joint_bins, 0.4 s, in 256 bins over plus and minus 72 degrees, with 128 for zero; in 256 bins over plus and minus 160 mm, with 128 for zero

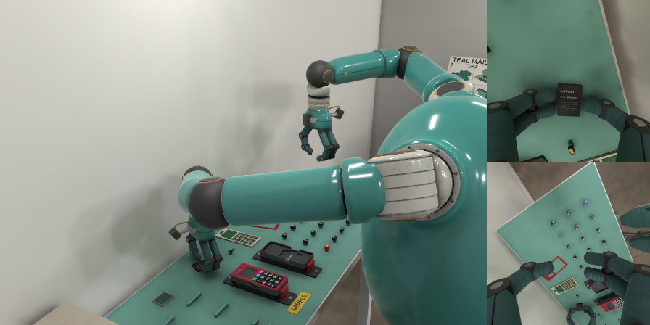R joints 80 79 -61 123 -82 89 91, 377 -249 996, 1 2 -100, -88 47 0, 40, tips 0 -29 129, 12 28 130, -12 28 130. L joints 81 35 -81 72 -97 74 27, 526 108 803, 0 0 -100, 89 -46 0, 34, tips 0 26 130, 12 -25 131, -12 -25 131. Torso joints 481. Base. Camera -147 1015 1555, 48 -79 -39, -86 -51 -2

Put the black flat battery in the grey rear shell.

128 128 128 128 128 128 128 82 128 128 128 128 128 128 128 128 128 130 129 128 130 129 129 104 86 128 132 128 128 124 128 128 124 128 128 128 128 128
